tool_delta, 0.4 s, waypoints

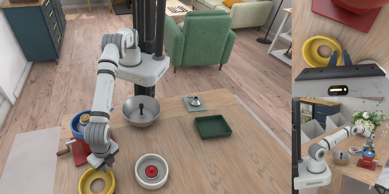R -156 698 364, 0 100 1, 65 -1 76, 20. Base. Camera 756, 0 66 75, 100 0 0

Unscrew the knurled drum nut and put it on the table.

R556516372500500552532 B500500500
